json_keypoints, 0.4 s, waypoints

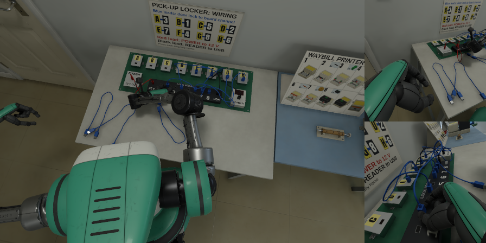R 597 -147 46, 74 -32 -60, -35 -93 7, 0, tips 18 39 123, 16 63 126, 7 45 63, -10 43 56, -22 42 51. L 423 431 214, -19 -58 -79, -92 38 -6, 9, tips 15 -29 124, 15 -64 126, 7 -43 74, -10 -40 66, -21 -39 59. Base. Camera 43 -156 1061, 32 -4 -95, -14 -99 0
{"right": {"points": [509.1, -108.6, 117.1, 600.9, -137.9, 44.9, 593.9, -156.6, 46.4], "thumb": [17.7, 39.1, 122.5], "index": [16.0, 63.2, 125.6], "middle": [6.6, 44.7, 62.5], "ring": [-9.9, 42.8, 55.8], "little": [-21.7, 41.5, 51.0]}, "left": {"points": [446.1, 500.6, 309.8, 410.0, 436.9, 213.6, 436.9, 425.9, 215.2], "thumb": [15.5, -29.3, 124.0], "index": [15.3, -63.8, 125.7], "middle": [6.5, -43.1, 74.3], "ring": [-9.6, -40.1, 65.7], "little": [-21.4, -39.2, 59.4]}, "base": [0.0, 0.0, 0.000]}

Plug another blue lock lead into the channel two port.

{"right": {"points": [509.7, -109.1, 119.2, 601.3, -138.0, 46.4, 594.3, -156.7, 47.8], "thumb": [16.7, 46.3, 119.9], "index": [17.0, 50.8, 121.7], "middle": [6.6, 45.7, 61.5], "ring": [-10.0, 43.0, 55.5], "little": [-21.7, 42.5, 50.0]}, "left": {"points": [446.7, 500.2, 310.1, 410.3, 436.6, 213.9, 437.5, 425.5, 215.5], "thumb": [15.5, -29.0, 124.0], "index": [15.9, -64.4, 125.7], "middle": [6.7, -43.3, 74.0], "ring": [-9.6, -40.1, 65.8], "little": [-20.7, -39.1, 59.0]}, "base": [0.0, -0.1, 0.000]}
